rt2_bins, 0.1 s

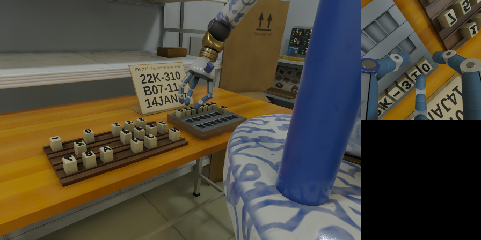R 480 240 88, -23 34 -91, 46 86 20, 42, tips 0 -29 147, 25 14 147, -25 15 147. Base. Camera -266 293 315, 93 -3 -37, -2 -100 5

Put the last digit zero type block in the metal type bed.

0 119 144 128 128 128 128 180 128 128 128 128 128 128 128 128 128 128 128 128
